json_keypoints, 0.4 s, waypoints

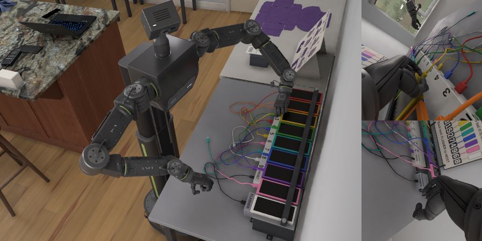R 403 -264 140, 28 -20 -94, 59 81 0, 16, tips 14 20 90, 14 59 91, 5 37 62, -8 33 56, -18 33 50. L 450 315 100, 21 -27 -94, -9 95 -30, 0, tips 16 -31 89, 15 -49 92, 6 -38 52, -8 -36 47, -18 -35 43. Base. Camera 918 -864 1370, -49 51 -71, 79 60 -11
{"right": {"points": [370.0, -239.6, 252.6, 393.0, -278.2, 139.9, 414.0, -249.4, 140.0], "thumb": [13.7, 19.9, 90.4], "index": [14.3, 59.4, 91.3], "middle": [5.4, 36.9, 62.5], "ring": [-8.2, 33.5, 55.7], "little": [-18.2, 32.8, 49.7]}, "left": {"points": [424.5, 347.8, 212.3, 448.9, 324.5, 96.8, 450.7, 305.5, 102.7], "thumb": [15.9, -31.0, 89.2], "index": [15.4, -49.2, 91.7], "middle": [5.8, -37.5, 52.4], "ring": [-8.5, -36.4, 47.2], "little": [-18.4, -35.4, 42.9]}, "base": [0.0, 0.0, 0.000]}

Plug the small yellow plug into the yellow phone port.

{"right": {"points": [371.2, -239.3, 252.4, 394.1, -277.8, 139.6, 415.1, -249.2, 139.7], "thumb": [13.8, 20.0, 90.4], "index": [14.3, 59.3, 91.2], "middle": [5.4, 37.0, 61.7], "ring": [-8.2, 33.5, 55.8], "little": [-17.9, 32.7, 49.3]}, "left": {"points": [430.4, 345.4, 215.8, 453.8, 325.6, 99.4, 455.7, 306.5, 104.8], "thumb": [14.4, -51.8, 78.3], "index": [22.4, -22.7, 65.1], "middle": [5.8, -38.3, 51.6], "ring": [-8.6, -36.5, 47.2], "little": [-18.0, -35.4, 43.0]}, "base": [0.0, -0.2, 0.000]}
